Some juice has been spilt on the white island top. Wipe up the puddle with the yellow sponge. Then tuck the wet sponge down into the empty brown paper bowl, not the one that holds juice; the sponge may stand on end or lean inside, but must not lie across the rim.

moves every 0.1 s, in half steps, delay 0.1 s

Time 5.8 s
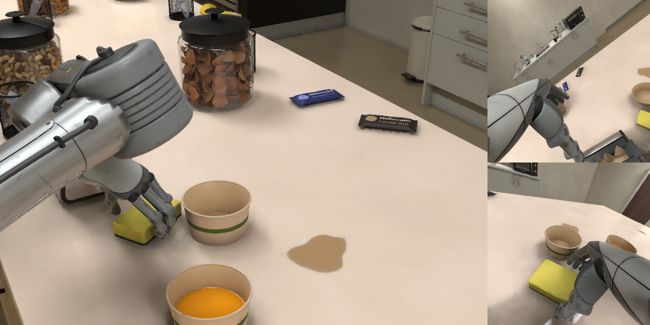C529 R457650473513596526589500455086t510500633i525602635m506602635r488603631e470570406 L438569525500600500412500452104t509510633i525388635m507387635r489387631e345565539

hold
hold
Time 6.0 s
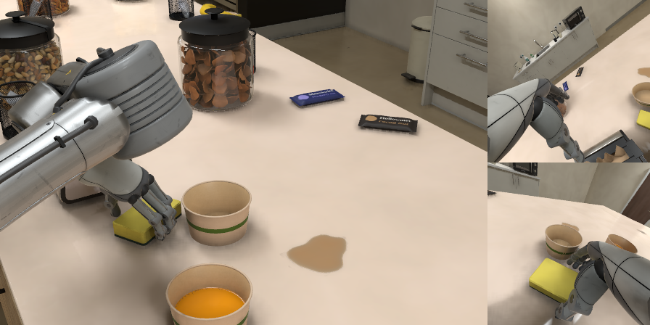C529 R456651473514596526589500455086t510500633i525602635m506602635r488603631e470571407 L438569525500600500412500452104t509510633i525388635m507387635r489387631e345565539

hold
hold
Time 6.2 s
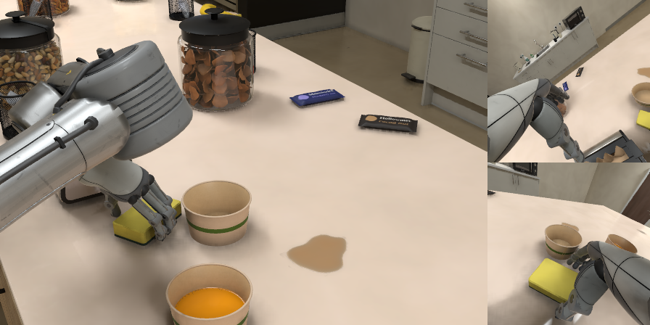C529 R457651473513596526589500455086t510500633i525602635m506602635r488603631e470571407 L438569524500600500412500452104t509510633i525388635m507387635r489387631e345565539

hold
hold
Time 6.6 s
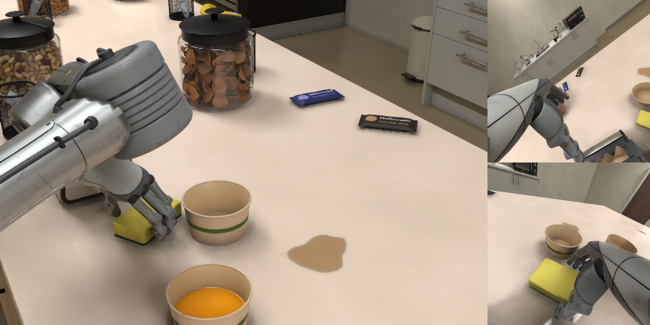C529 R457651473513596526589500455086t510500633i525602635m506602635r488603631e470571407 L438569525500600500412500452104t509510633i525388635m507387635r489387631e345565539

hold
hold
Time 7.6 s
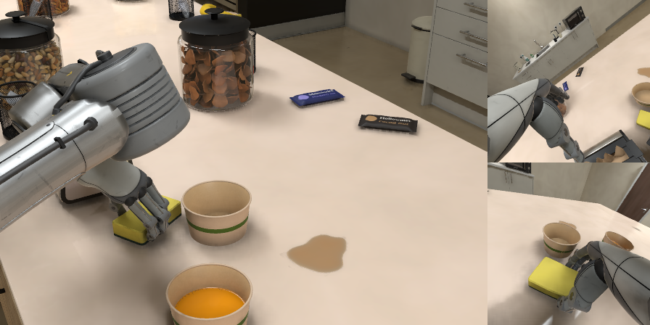C529 R456652473515596525587500450058t513514634i525588636m507588635r488588631e469572408 L438569525500600500412500452104t509510633i525388635m507387635r489387631e345565539

Ri500495500m500495500r500496500
R498500498t501504500
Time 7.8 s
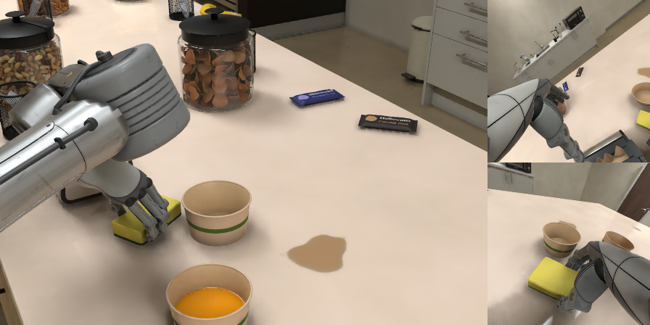C529 R456652473515596525587500450057t512513634i525587636m507587635r488587631e469572408 L438569524500600500412500452104t509510633i525388635m507387635r489387631e345565539

hold
Rt501505500
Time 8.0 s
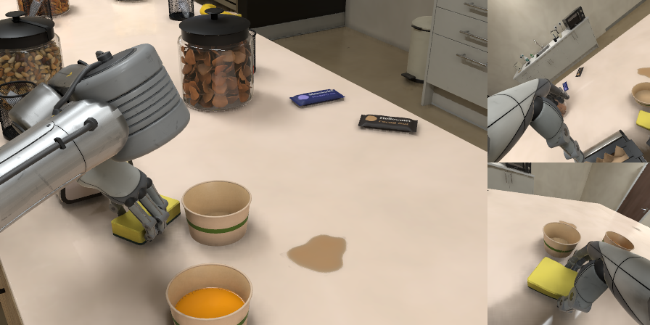C529 R456652473515596525587500450056t512513634i525585636m507585636r488585631e469572408 L438569524500600500412500452104t509510633i525388635m507387635r489387631e345565539

R498498498
R502488502t500501500i500499500m500499500r500497500
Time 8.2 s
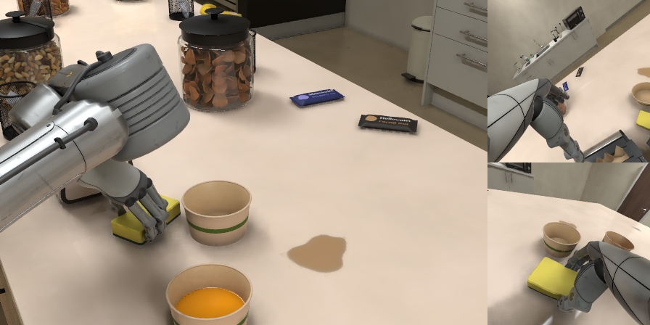C529 R456652473515596525587500450055t513514634i525585636m507585636r488585631e469572408 L438569524500600500412500452104t509510633i525388635m507387635r489387631e345565539

R507474507t501509499i500494499m500497499r500494500
R514450516502496500500t501517498i499490499m500494499
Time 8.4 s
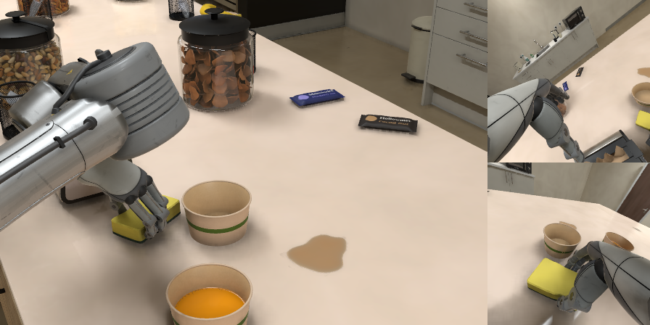C529 R456651474515596525587500450055t512513634i525585636m507585636r488584631e469572408 L438569525500600500412500452104t509510633i525388635m507387635r489387631e345565539

R523430523502492500500t502523496i499488498m500493498r500495500
R537420527500490500500t501519497m500493499r500495500
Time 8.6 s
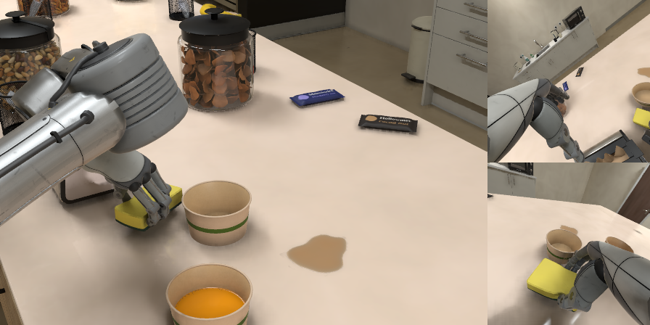C529 R458645476514596526588500452046t513519634i525580635m507582635r488581632e468569407 L438569525500600500412500452104t509510633i525388635m507387635r489387631e345565539

R551420524500486500500t500512498i500493499r500494500
R570428517502482500500t500505500i500496500r500493499
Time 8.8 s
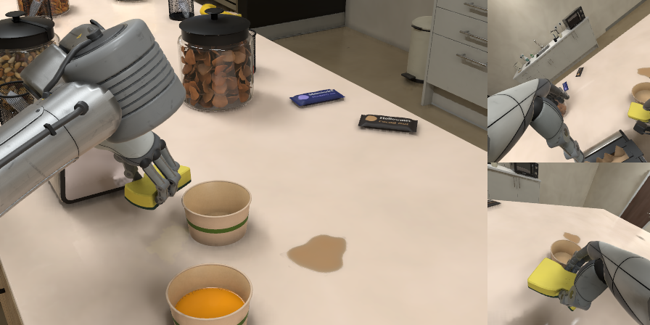C529 R463636479513596525590500456037t514525633i524577635m507580635r488579632e468565405 L438569524500600500412500452104t509510633i525388635m507387635r489387631e345565539

R584444508502478498500t500503500i500497500m500497500
R595462498502476498500t500503500i500498500r500495499
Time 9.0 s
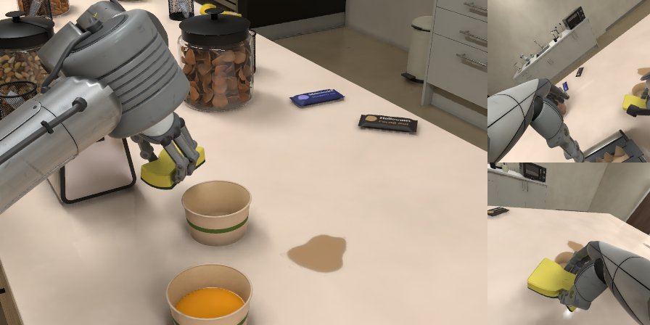C529 R468630481511596526592500461037t514524634i525577635m507579635r488577632e470561401 L438569525500600500412500452104t509510633i525388635m507387635r489387631e345565539

R602478488500474500500t500503500m500497500r500495500
R603496480500470500500i500498500
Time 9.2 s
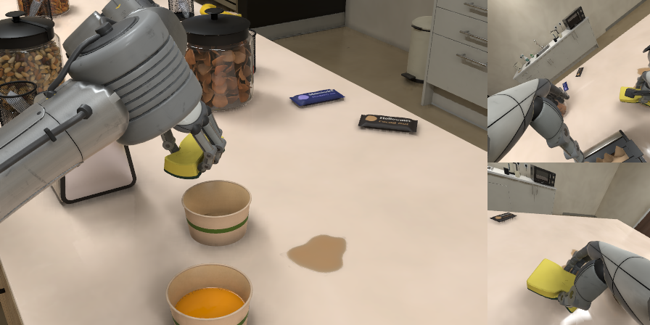C529 R481625481508596527596500471041t514521634i525577635m507578635r488575632e473560395 L438569524500600500412500452104t509510633i525388635m507387635r489387631e345565539

R604506476502468498500t500504499i500498500m500498500
R602516472502468498500
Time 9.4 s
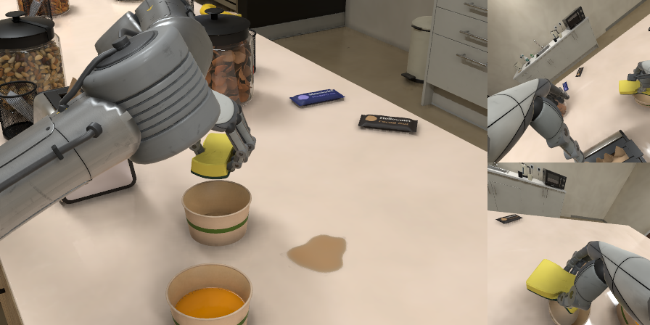C529 R492626479505596528598500483042t513519635i525577635m507578635r488574632e478561387 L438569525500600500412500452104t509510633i525388635m507387635r489387631e345565539

R600522470502468500500
R599528468502466500500t501505500i500499500
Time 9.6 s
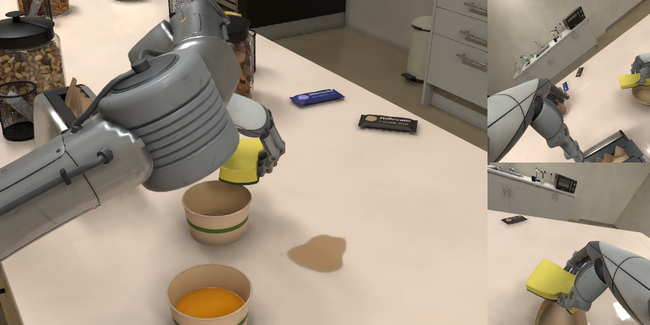C529 R503627477501596528600500495044t513517634i525577636m507578635r488574632e482564380 L438569524500600500412500452104t509510633i525388635m507387635r489387631e345565539

R597532466502464498500
R597534466502464498500
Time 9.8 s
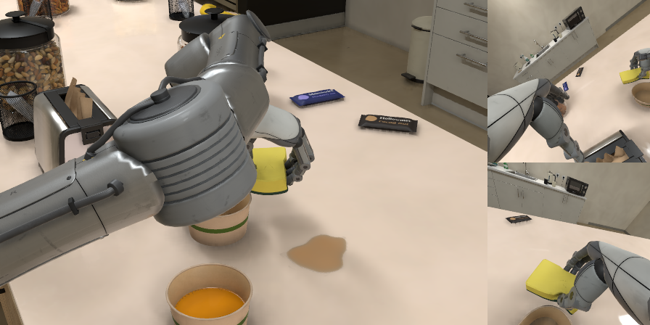C529 R513630474498596528600500508045t513517634i525578636m507578635r488574632e486569372 L438569524500600500412500452104t509510633i525388635m507387635r489387631e344565539

R595536465502466500500
R593540465504466500500
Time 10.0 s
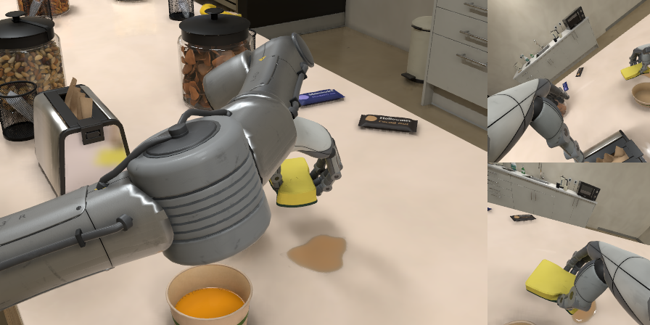C529 R524634470494596527598500521046t513516635i525578636m507578635r488574632e490574366 L438569524500600500412500452104t509510633i525388635m507387635r489387631e344565539

R591542463504466500500
R585540466502468500500
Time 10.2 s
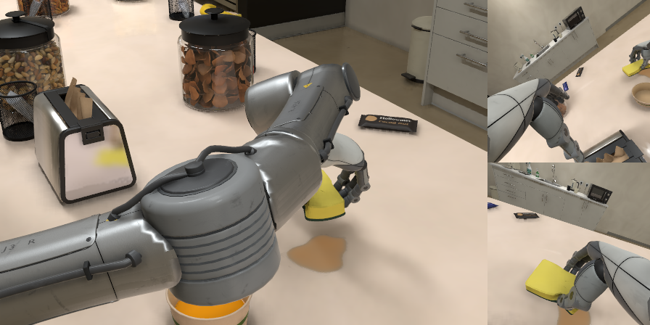C529 R534638467490596527594500533046t513516635i525578636m507578635r488574632e492580361 L438569524500600500412500452104t509510633i525388635m507387635r489387631e344565539

R576536469502472500500
R553526476502480498500
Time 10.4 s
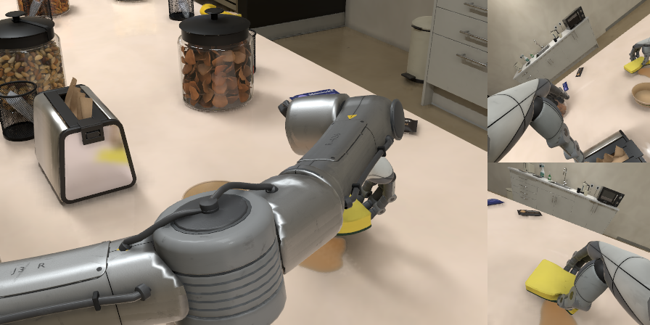C529 R543642464487596525590501544046t513516635i525578636m507578635r488574632e494588358 L438569524500600500412500452104t509510633i525388635m507387635r489387631e344565539

R532518484502488498500
R513508494
